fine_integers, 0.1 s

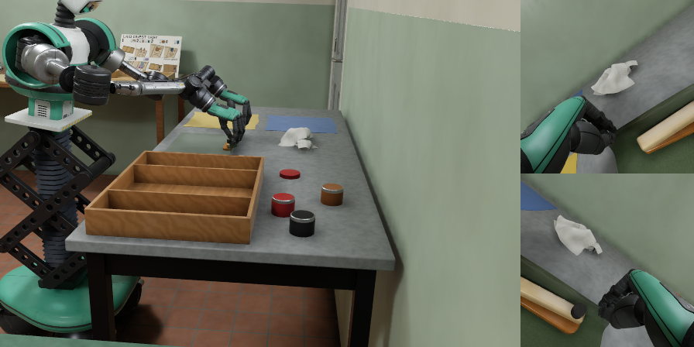R 644 -111 888, 22 6 -97, 98 1 22, 0, tips 15 40 125, 21 51 126, 5 49 125, -12 46 121, -28 49 109. L 643 107 887, 21 -6 -98, -98 -1 -21, 0, tips 15 -40 125, 22 -52 126, 5 -50 125, -12 -47 122, -28 -49 110. Base. Camera 841 -1762 1325, -6 95 -32, 100 8 3
64449,-11111,88756,21079,21510,2907,0,1518,3970,12484,2066,5133,12593,527,4884,12490,-1204,4647,12137,-2805,4851,10923,64271,10744,88670,-21422,21378,-2902,0,1546,-4023,12489,2213,-5198,12619,502,-4954,12501,-1241,-4692,12205,-2783,-4945,10964,0,0,0

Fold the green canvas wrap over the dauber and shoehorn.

64126,-11165,88868,20961,21397,3141,25,1898,7409,10719,1924,3097,11655,509,4065,12031,-1201,4641,12138,-2796,4848,10923,64033,10639,88781,-21282,21257,-3094,24,1922,-7490,10763,1831,-3062,11605,519,-4098,12065,-1241,-4686,12205,-2779,-4941,10964,1,6,-1
